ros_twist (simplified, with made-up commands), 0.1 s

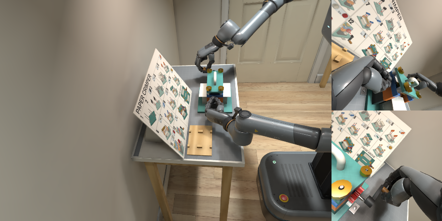R 563 -255 894, 7 5 -100, 99 8 7, 11, tips 17 35 123, 25 64 124, 6 61 124, -14 43 56. L 525 -21 887, -6 -100 0, -98 5 18, 0, tips 16 -41 123, 24 -52 125, 6 -51 125, -13 -41 61. Base. Camera 566 772 1609, 17 -70 -69, -99 -10 -14

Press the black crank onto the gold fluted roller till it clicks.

right_twist: {linear: {x: -0.005, y: 0.017, z: -0.005}, angular: {x: 0.00, y: 0.00, z: 0.00}}
right_gripper: {position: 0.000}
right_thumb: {thumb_x: 0.000, thumb_y: 0.000, thumb_z: 0.000}
right_index: {index_x: 0.000, index_y: 0.000, index_z: 0.000}
right_middle: {middle_x: 0.000, middle_y: 0.000, middle_z: 0.000}
right_ring: {ring_x: 0.000, ring_y: 0.000, ring_z: 0.000}
left_twist: {linear: {x: 0.000, y: 0.000, z: 0.000}, angular: {x: 0.00, y: 0.00, z: 0.00}}
left_gripper: {position: 0.000}
left_thumb: {thumb_x: 0.000, thumb_y: 0.000, thumb_z: 0.000}
left_index: {index_x: 0.000, index_y: 0.000, index_z: 0.000}
left_middle: {middle_x: 0.000, middle_y: 0.000, middle_z: 0.000}
left_ring: {ring_x: 0.000, ring_y: 0.000, ring_z: 0.000}
cmd_vel: {linear: {x: 0.000, y: 0.000}, angular: {z: 0.00}}
